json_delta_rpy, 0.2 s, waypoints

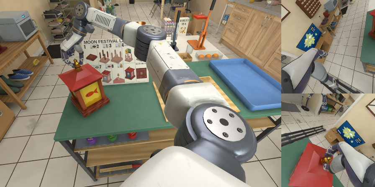R 680 -347 272, 0 0 -100, 41 91 0, 22, tips 15 27 124, 24 64 126, 6 64 126, -10 40 66, -22 39 59. L 595 52 273, 0 0 -100, -100 0 0, 96, tips 15 12 123, 21 -106 124, 4 -106 125, -13 -107 122, -28 -104 102. Base. Head -54 44. Camera 99 -66 619, 42 -58 -70, -81 -58 0

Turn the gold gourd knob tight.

{"right": {"position": {"x": 0.1, "y": 0.0, "z": 0.7}, "rotation": {"roll": -0.5, "pitch": 0.0, "yaw": -24.5}, "grip": 0.05, "thumb": {"thumb_x": 1.2, "thumb_y": 10.9, "thumb_z": -2.8}, "index": {"index_x": -0.8, "index_y": -6.7, "index_z": -2.2}, "middle": {"middle_x": -0.4, "middle_y": -7.1, "middle_z": -3.0}, "ring": {"ring_x": 0.0, "ring_y": 0.0, "ring_z": -2.5}, "little": {"little_x": 1.0, "little_y": 0.0, "little_z": -2.0}}, "left": {"position": {"x": -0.9, "y": -0.2, "z": 0.4}}, "base": {"forward": -0.1, "left": -0.1, "turn_left": 0.1}, "head": {"pan": 0.2, "tilt": -0.1}}
